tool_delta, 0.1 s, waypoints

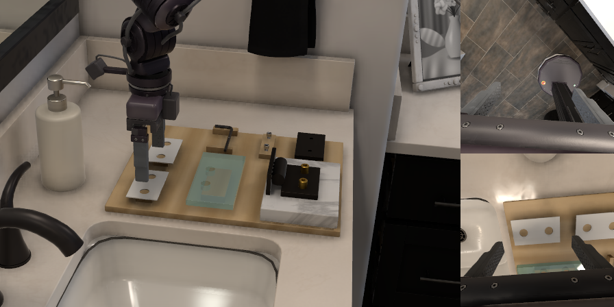R -109 619 1090, 0 100 0, 14 0 99, 104. L 409 346 398, 0 100 0, -51 0 86, 110. Base. Camera 697, 2 49 87, 100 -3 0

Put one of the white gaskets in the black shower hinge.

R498500500 L500501500500500500500 B500500500
